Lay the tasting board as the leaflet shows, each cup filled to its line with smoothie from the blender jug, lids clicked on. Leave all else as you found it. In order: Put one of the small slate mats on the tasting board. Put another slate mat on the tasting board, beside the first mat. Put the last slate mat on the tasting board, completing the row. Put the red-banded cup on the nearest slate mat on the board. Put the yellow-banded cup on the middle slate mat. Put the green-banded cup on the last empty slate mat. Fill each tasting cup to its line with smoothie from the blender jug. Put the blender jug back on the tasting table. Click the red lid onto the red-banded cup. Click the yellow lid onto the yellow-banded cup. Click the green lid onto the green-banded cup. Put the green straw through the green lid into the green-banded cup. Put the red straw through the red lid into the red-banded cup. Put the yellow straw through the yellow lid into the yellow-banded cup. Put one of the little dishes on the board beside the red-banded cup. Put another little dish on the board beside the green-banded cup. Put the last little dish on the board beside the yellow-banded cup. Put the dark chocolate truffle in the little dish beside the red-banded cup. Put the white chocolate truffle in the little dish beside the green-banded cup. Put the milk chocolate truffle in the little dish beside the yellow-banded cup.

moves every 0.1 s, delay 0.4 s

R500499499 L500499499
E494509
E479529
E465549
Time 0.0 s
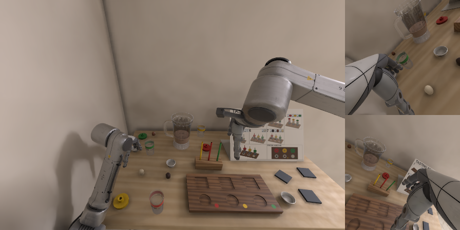C528 R555577344500600500529500596104t509490633i525612635m507613635r489613631e628538286 L452625376500600500471500404104t509510633i525388635m506387635r489387631e430639297 E517528

E462554
E473539
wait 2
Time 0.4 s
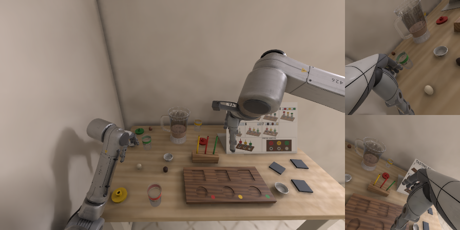C532 R550575347500600500525500597104t509490633i525612635m507613635r489613631e625536292 L445624374500600500475500403104t509510633i525388635m506387635r489387631e427638294 E515532

hold
hold
hold
hold
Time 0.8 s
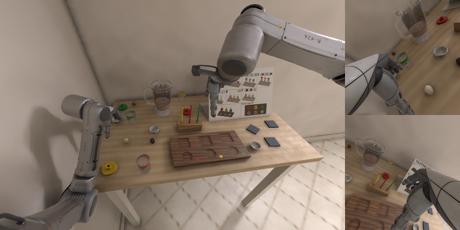C541 R536572353500600500514500599104t509490633i525612635m507613635r489613631e617533307 L429620368500600500486500401104t509510633i525388635m506387635r489387631e420634287 E508541

hold
R501496498e500498500 L500495499e500496501
R501490498e500492500 L500489499e500490501
R500483498e500485500 L501483498e501483501
R500477498e499480501 L501478498e501479502
R500472499e499477500 L500472499e500476504
R500474499e499478500 L500473499e499476504
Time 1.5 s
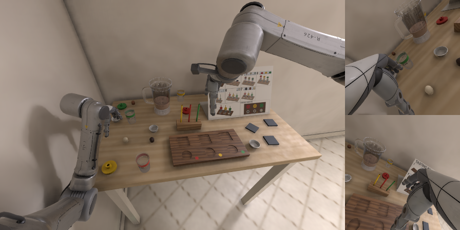C541 R536572353500600500513500599104t509490633i525612635m507613635r489613631e617533308 L428620368500600500487500401104t509510633i525388635m506387635r489387631e420635286 E508541

R500477499e500480500 L500476499e500478502
R501479499e500481500 L501478499e501479501
R501479499e500480500 L501478499e501479501
R501478498e500480500 L501478499e500478501
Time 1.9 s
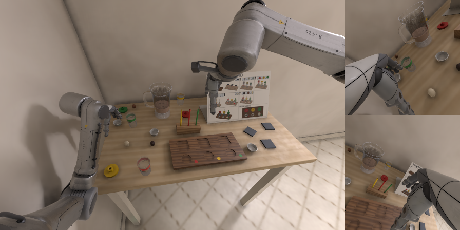C541 R536570353500600500513500599104t509490633i525612635m507613635r489613631e617533308 L428619368500600500487500401104t509510633i525388635m506387635r489387631e420635287 E508541

R500478498e500480501 L500478499e500478501
R500478498e500481501 L500478499e500478501
R500478499e500480501 L500478499e500478501
R500478499e500480500 L500477499e500478501
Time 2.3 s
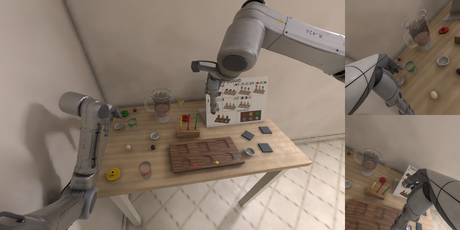C541 R536570353500600500513500599104t509490633i525612635m507613635r489613631e617533307 L429618368500600500487500401104t509510633i525388635m506387635r489387631e420635287 E508541

R500478499e500480500 L500478498e501479501
R501479498e500481500 L501479498e501480500
R501480498e500482500 L501480499e500479500
R500483498e500483501 L500482499e500480498
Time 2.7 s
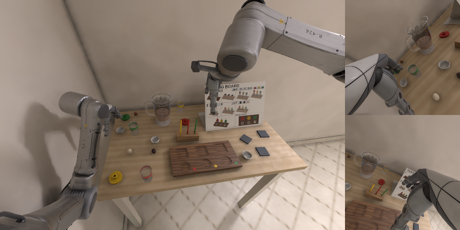C541 R536570353500600500513500599104t509490633i525612635m507613635r489613631e617533308 L429618368500600500487500401104t509510633i525388635m506387635r489387631e420635287 E508541

R500488499e500487501 L500487499e501485497
R500494499
hold
hold
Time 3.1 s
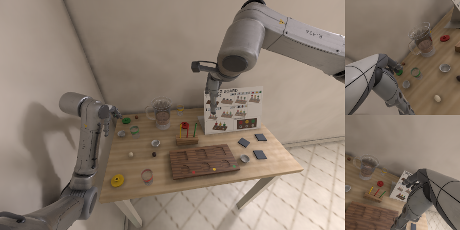C541 R536571353500600500513500599104t509490633i525612635m507613635r489613631e617533307 L429619368500600500487500401104t509510633i525388635m506387635r489387631e420635287 E508541

hold
hold
hold
B505496500
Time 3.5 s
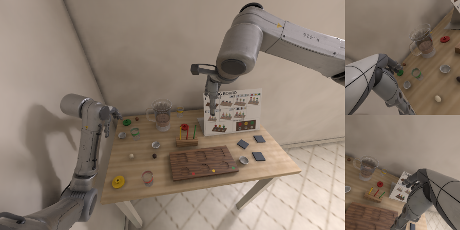C541 R536572353500600500513500599104t509490633i525612635m507613635r489613631e617533308 L429620368500600500487500401104t509510633i525388635m506387635r489387631e420634286 E508541

B513490500
B523483500
B532477500
B539471500
B544466500
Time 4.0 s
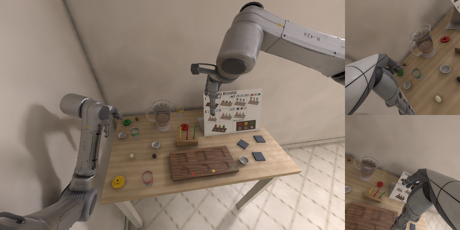C541 R536572353500600500513500599104t509490633i525612635m507613635r489613631e617533308 L429620368500600500487500401104t509510633i525388635m506387635r489387631e421634287 E508541

B547464500
B549464500
B548464500
B545466499
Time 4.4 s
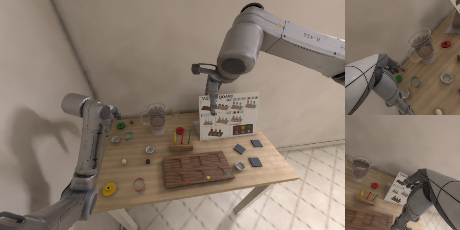C541 R537572354500600500513500599104t509490633i525612635m507613635r489613631e618533308 L429620369500600500487500401104t509510633i525388635m506387635r489387631e421634287 E508541

B540470499
B534475500
B526481500
B517488500
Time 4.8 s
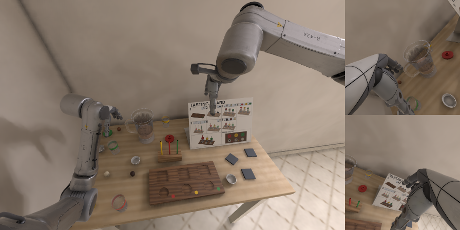C541 R536572353500600500513500599104t509490633i525612635m507613635r489613631e616533307 L428620368500600500487500401104t509510633i525388635m506387635r489387631e420634286 E508541

B507494500
hold
hold
hold
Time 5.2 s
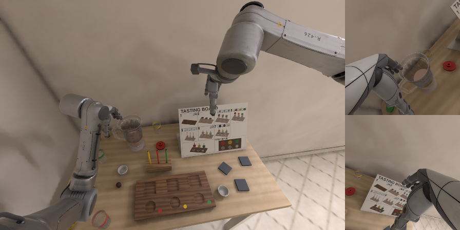C541 R536572352500600500513501599104t509490633i525612635m507613635r489613631e615532306 L428620367500600500487500401104t509510633i525388635m506387635r489387631e419634285 E508541

hold
hold
hold
hold
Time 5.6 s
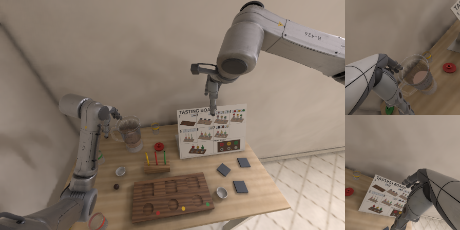C541 R536571353500600500513500599104t509490633i525612635m507613635r489613631e617532308 L428620367500600500487500401104t509510633i525388635m506387635r489387631e420634286 E508541

hold
hold
hold
E506508
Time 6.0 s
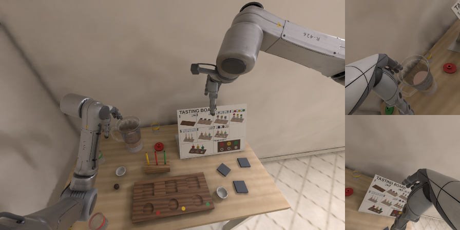C541 R536572353500600500513500599104t509490633i525612635m507613635r489613631e616533307 L429620368500600500487500401104t509510633i525388635m506387635r489387631e420634286 E508541

E521529
E539554
E549567
E543558
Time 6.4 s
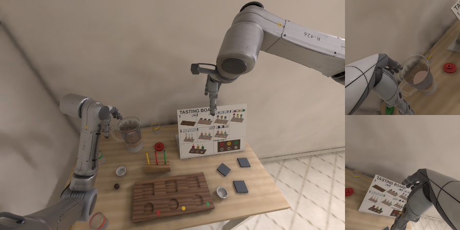C541 R536572353500600500513500599104t509490633i525612635m507613635r489613631e617533308 L429620368500600500487500401104t509510633i525388635m506387635r489387631e420634286 E508541

hold
hold
hold
hold
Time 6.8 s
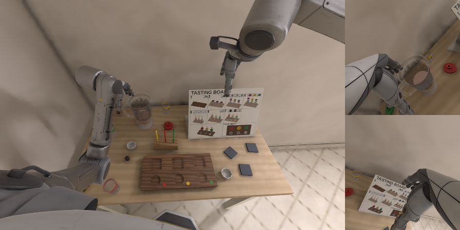C551 R551568350500600500526500597104t509490633i525612635m507613635r489613631e625529295 L446617378500600500474500403104t509510633i525388635m506387635r489387631e428631298 E515551

hold
hold
hold
R499500498
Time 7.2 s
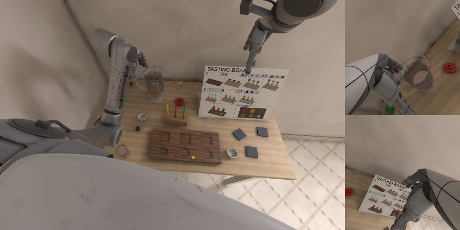C558 R562566347500600500534500594104t509490633i525612635m507613635r489613631e631527286 L460615385500600500466500406104t509510633i525388635m506387635r489387631e434629307 E521558

R497503497499500503500
R492507494497500507500
R486512490495501512500e502514500
R479517486492502518500e505519498
R473519482490503523500e504524498
R467518478487505528500e505531497
R462515474483508533500e506538495
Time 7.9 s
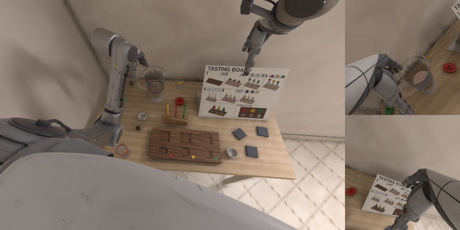C558 R560568347495600498534504594104t509490633i525612635m507613635r489613631e631529286 L460614385500600500466500406104t509510633i525388635m506387635r489387631e434629307 E521558

R460509472479511538500e507542491
R459501472475514542500e508547487
R462490475470518546500e506552484
R468479481465521548500e505556480
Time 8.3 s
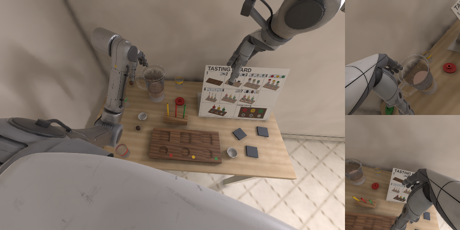C558 R547575339464592484534528590104t509490633i525612635m507613635r489613631e633538285 L460615385500600500466500406104t509510633i525388635m506387635r489387631e434629307 E521558

R479471491460524550500e503558475
R494465503454526552500e502560469
R513463518448528554500e500560463
R535460535444530556500e499553461
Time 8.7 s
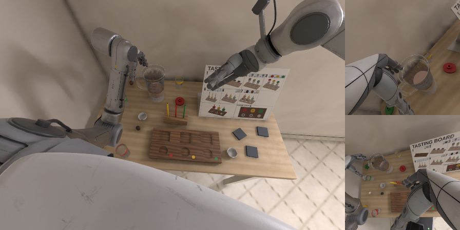C558 R529574327417548471520573565104t509490633i525612635m506613635r489613631e636556280 L460614385500600500466500406104t509510633i525388635m506387635r489387631e434629307 E521558

R556458549445532556500e500540463
R573460556450532553500e503524469
R583467555454530550500e506512474
R589481550456529548500e507506477
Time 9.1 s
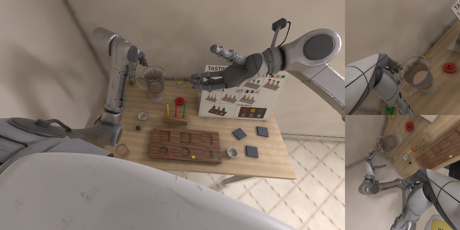C558 R524557330405468503469595507104t509490633i525612635m506613635r489613631e637579269 L460614385500600500466500406104t509510633i525388635m506387635r489387631e434629307 E521558

R591497542457528548500
R591513532458526548500
R587528521459525548500e506501480
R578540509460525547500e505500482
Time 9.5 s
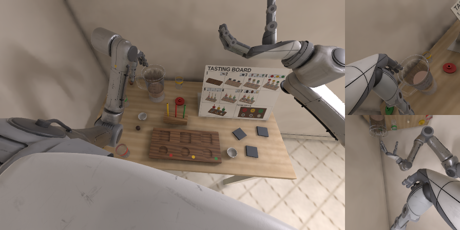C558 R554540356461444573409538481104t509490633i525612635m506613635r489613631e640588256 L460614385500600500466500406104t509510633i525388635m506387635r489387631e434629308 E521558

R567549497460525545500e505500483
R556554487462524542500e505499484
R545554478465523538500e504498486
R535551472467523534500e505495487
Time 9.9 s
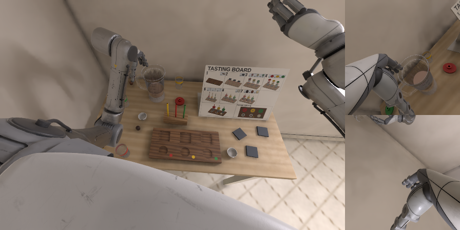C558 R594546373517496598406468515104t509490633i525612635m506613635r489613631e643587246 L460614385500600500466500406104t509510633i525388635m506387635r489387631e434629307 E521558

R526544467469522529500e506492489
R519538464471520525500e506491491
R514529463474518520500e505490493
R510521464477516516500e505490495
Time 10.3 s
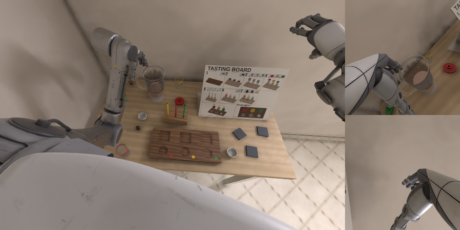C558 R620571368528562573449445566104t509490633i525612635m506613635r489613631e646586238 L460614385500600500466500406104t509510633i525388635m506387635r489387631e434629308 E521558

R507516467480515512500e504491497
R504512470482513509500e504491499
R503507475485510507500e503492500
R502504480489507505500
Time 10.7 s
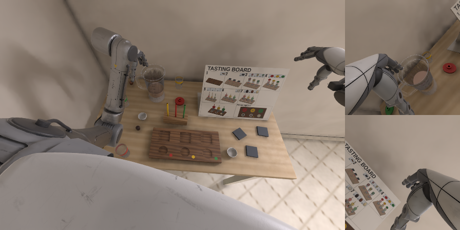C558 R628590353514593534490467594104t509490633i525612635m506613635r489613631e648583233 L460614385500600500466500406104t509510633i525388635m506387635r489387631e434629308 E521558

R501502485492505504500
R500501490495503502500
hold
hold
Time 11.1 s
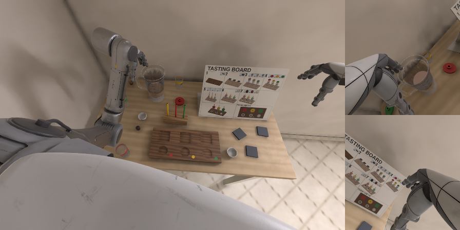C558 R631596339503600508511492599104t509490633i525612635m506613635r489613631e650580231 L460614385500600500466500406104t509510633i525388635m506387635r489387631e434629308 E521558

hold
hold
hold
R499498498
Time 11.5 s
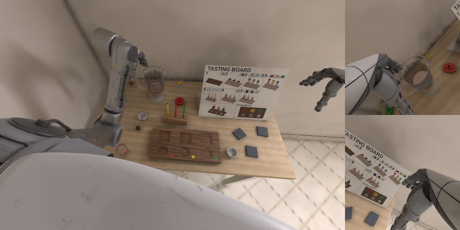C558 R631597335500600500517500599104t509490633i525612635m506613635r489613631e650578230 L460614385500600500466500406104t509510633i525388635m506387635r489387631e434629308 E521558

R498498498
hold
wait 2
L500499499
L508498500500501499500
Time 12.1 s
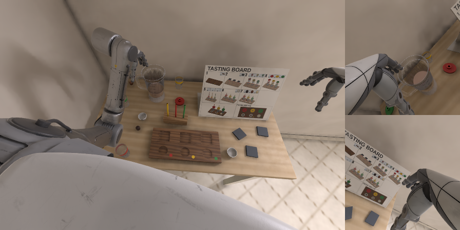C558 R631597335500600500517500599104t509490633i525612635m506613635r489613631e651578230 L460614385500600500466500406104t509510633i525388635m506387635r489387631e434629308 E521558

L522495500500503498500e508497507
L540492499501504497500e512495511
L558488497501506495500e518494514
L574485493501508494500e524491518
L588481486501510493500e529488520
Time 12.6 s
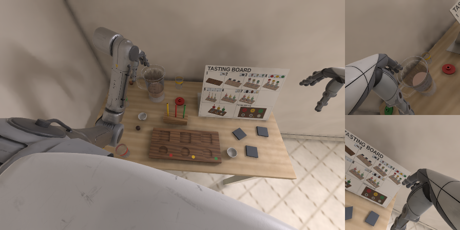C558 R631597335500600500516500599104t509490633i525612635m506613635r489613631e651578230 L463614385501600500465500406104t509510633i525388635m506387635r489387631e435628308 E521558

L598479477501512493500e533485521
L604478465500513493500e536483522
L606479452500514494500e538480521
L604481439499515495500e540478520
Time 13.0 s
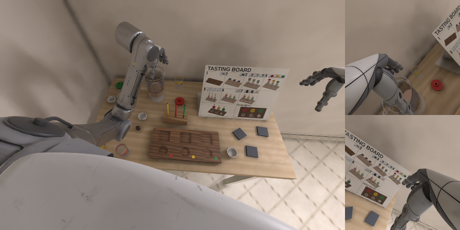C558 R631597335500600500516500599104t509490633i525612635m506613635r489613631e651578230 L490609384507600500456504410104t509510633i525388635m506387635r489387631e442626314 E521558

L597486427499515496500e540476518
L587493419499515497500e539475516
R498498499 L573501416499514499500e537474514
L559509416500512501500e535473512
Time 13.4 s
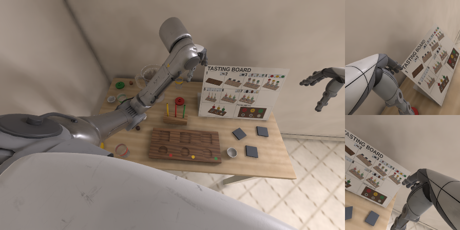C558 R631597335500600500517500599104t509490633i525612635m506613635r489613631e650578230 L534601368514599499440507420104t509510633i525388635m506387635r489387631e456619323 E521558

L544516419500511503500e532473509
L532522425500510504500e529474507
L520526435501508504500e526476506
L511527447502506504500e521479505
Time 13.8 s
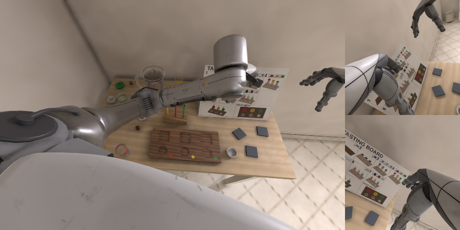C558 R631597335500600500517500599104t509490633i525612635m506613635r489613631e650578230 L570599335514599496425507434104t509510633i525388635m506387635r489387631e473608330 E521558

L504526458502505505500e518481503
L500522468501504504500e514485502
L497517478501503503500e509489502
L497511487e506493501
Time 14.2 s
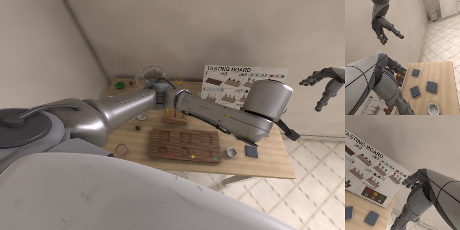C558 R630597335500600500516500599104t509490633i525612635m506613635r489613631e650578230 L582609306506600498418504444104t509510633i525388635m506387635r489387631e486596334 E521558

Le502496501
L498500498
L498499499
hold
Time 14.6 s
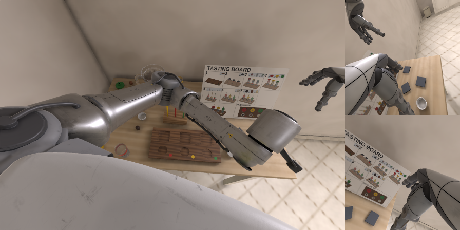C558 R630597335500600500516500599104t509490633i525612635m506613635r489613631e650578230 L583618294500600500415501448104t509510633i525388635m506387635r489387631e493590335 E521558

hold
hold
hold
L497498499
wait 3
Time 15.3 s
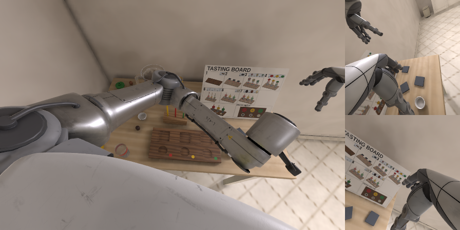C558 R630597335500600500516500599104t509490633i525612635m506613635r489613631e650578230 L583619293500600500415500448104t509510633i525388635m506387635r489387631e493589335 E521558

hold
Lr499511501
Lr499545493
Li501500500r500562468
Lr501551444
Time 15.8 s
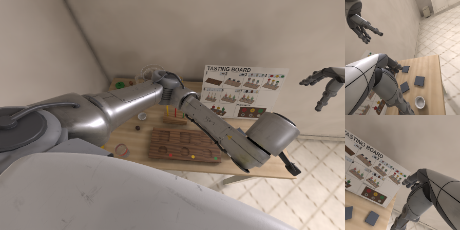C558 R630597335500600500516500599104t509490633i525612635m506613635r489613631e650578230 L582619293500600500415500448104t509510633i525388635m506387635r489387631e493589335 E521558

Lr502522452
hold
Lr500499492
Lt500498501i500501500
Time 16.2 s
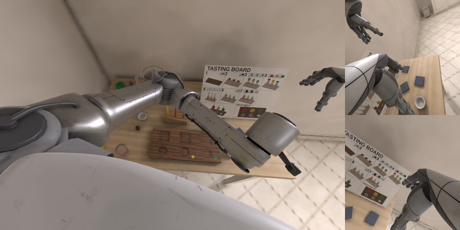C558 R630597335500600500516500599104t509490633i525612635m506613635r489613631e650578230 L582619293500600500415500448104t509510633i525388635m506387635r487446609e493589335 E521558

L501505504t501494501i500504501m500504500
L503514512t501491501i500507501m500507500
L506525522500500501500t502490500i500510500m500510500
L509533529i500510500m500510500
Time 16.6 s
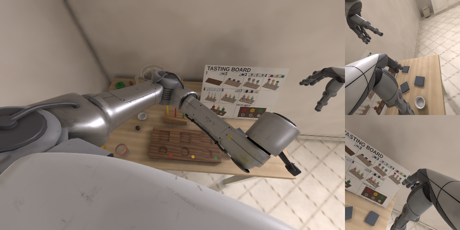C558 R630597335500600500516500599104t509490633i525612635m506613635r489613631e650578230 L582619293500600500415500448104t509510633i526388635m506387635r489457572e493589335 E521558

L511538533i500509499m500510500
L512540536500501499500t500498499i500504500m500505500e488507501
L512541537t501497500i500504500m500505500e491506500
L512541536t501495500i500502500e495508497
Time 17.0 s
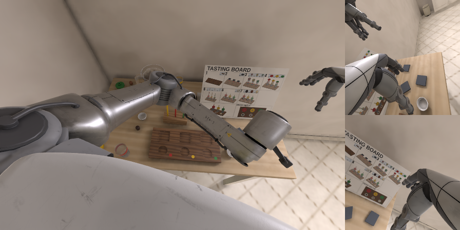C558 R630597335500600500516500599104t509490633i525612635m506613635r489613631e650578230 L585627300499600500415499448085t510498636i526398636m506397635r489456571e490591336 E521558

L511540535t500499500i500499500m501500500e498509495
L511538533t500493500i500504500m500504500e502508494
L509532528t500498500i500501500m500501500
L506524521t500495500i500502500m500503500
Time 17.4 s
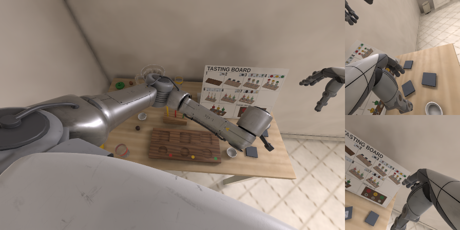C558 R631597335500600500516500599104t509490633i525612635m506613635r489613631e650578230 L591644315499600500414499449074t511495634i526406636m506405635r489456571e486594336 E521558

L503514513t500501500i500499500m500499500
L501505505501500499500i500499500
L499500500m500498500
hold
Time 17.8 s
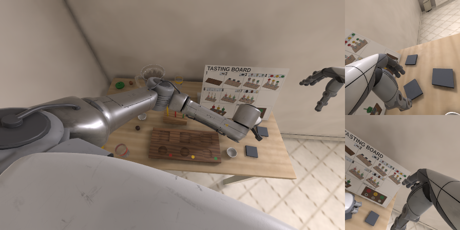C558 R630597335500600500516500599104t509490633i525612635m506613635r489613631e650578230 L595659329499600499414499449067t512491634i526408636m507408635r489456571e486597333 E521558

Lt500501500
L499505499
L500515499
L499521499
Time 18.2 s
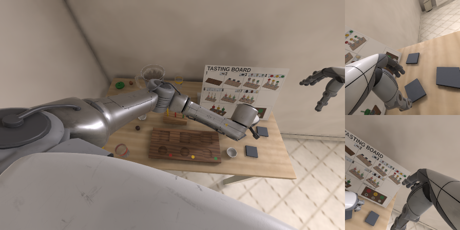C558 R630596335500600500516500599104t509490633i525612635m506613635r489613631e650578230 L596662331499600500414499449068t512491634i526407636m507407635r489456571e487598332 E521558

L499522498
L498521499
L498518499
L499512499
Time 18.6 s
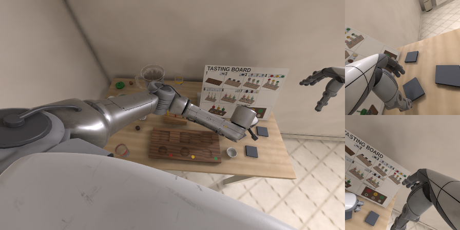C558 R630597335500600500516500599104t509490633i525612635m506613635r489613631e650578230 L596667331499600500414499449069t512492634i526407636m507406635r489456571e487599331 E521558

hold
hold
L498500500
hold
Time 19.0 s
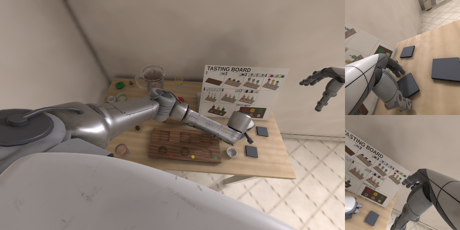C558 R630597335500600500516500599104t509490633i525612635m506613635r489613631e650578230 L596675331499600500414499449069t512492634i526407636m507406635r489456571e488604327 E521558

Lt501497500i500504500m500504500
Lt501495500i500505500m500505500
hold
Lt501496500i500505500m500505500
Lt501496500i500505500m500505500
Lt501496500i500505500m500505500
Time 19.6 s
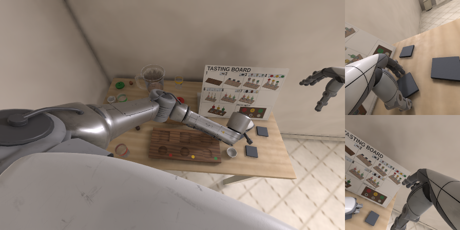C558 R631597335500600500516500599104t509490633i525612635m506613635r489613631e650578230 L596676331500600500414500449068t512491634i526407635m507407635r489456571e488605326 E521558

Lt501496500i500505500m500501500
Lt500501500i500505500m500499500
Li500505500
Lt500498500i500501500m500501500
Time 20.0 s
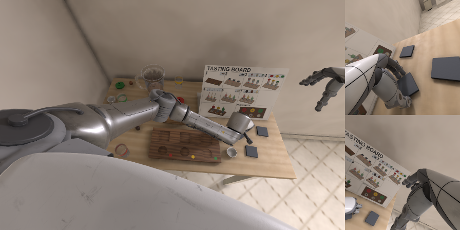C558 R630597335500600500516500599104t509490633i525612635m506613635r489613631e650578230 L596676331500600500414500449057t513486634i526412635m507413635r489456571e488605326 E521558

Lt501484498i499507499m500508499r500500499
Lt502470494i498514498m500514497r500500497
Lt503464491i498519497m499517496
Lt503466491m499517495r500500497
Lt503465490i498520496m499519494r500500497
